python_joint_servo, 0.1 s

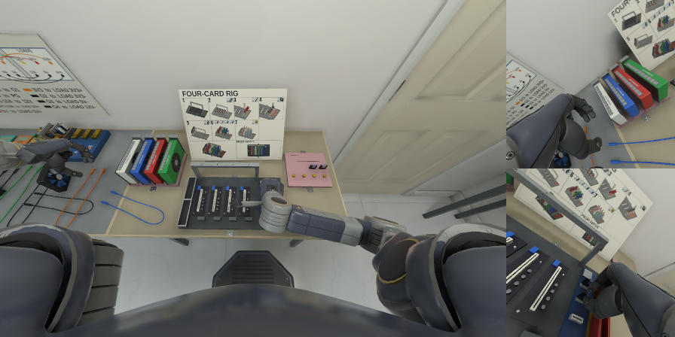R joints 44 33 -114 118 -10 -95 80, 356 -45 50, 7 1 -100, 99 -9 7, 0, tips 15 39 124, 16 55 126, 6 45 63, -10 43 56, -21 41 54. L joints 103 71 -72 92 81 -73 -17, 391 531 208, 0 0 -100, -100 0 0, 37, tips 15 -21 124, 24 -73 125, 7 -73 125, -10 -40 66, -22 -39 60. Torso joints 619. Base. Head 0 57. Camera 101 2 647, 54 0 -84, 0 -100 0
right.servo_j([0.765, 0.576, -1.989, 2.060, -0.183, -1.662, 1.395])
right.gripper.move(0.000)
right.move_thumb(0.015, 0.039, 0.124)
right.move_index(0.016, 0.055, 0.126)
right.move_middle(0.006, 0.045, 0.063)
right.move_ring(-0.010, 0.043, 0.056)
right.move_little(-0.021, 0.041, 0.054)
left.servo_j([1.791, 1.243, -1.249, 1.608, 1.415, -1.267, -0.289])
left.gripper.move(0.037)
left.move_thumb(0.015, -0.021, 0.124)
left.move_index(0.024, -0.073, 0.125)
left.move_middle(0.007, -0.073, 0.125)
left.move_ring(-0.010, -0.040, 0.066)
left.move_little(-0.022, -0.039, 0.060)
torso.move(0.619)
base.move(0.000, 0.000, 0.000)
head.move(-0.001, 0.999)

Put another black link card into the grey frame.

right.servo_j([0.764, 0.576, -1.988, 2.059, -0.181, -1.663, 1.394])
right.move_thumb(0.015, 0.038, 0.124)
right.move_index(0.016, 0.054, 0.126)
right.move_middle(0.006, 0.045, 0.062)
right.move_ring(-0.010, 0.043, 0.055)
right.move_little(-0.021, 0.041, 0.055)
left.move_little(-0.021, -0.039, 0.060)
head.move(-0.003, 0.998)
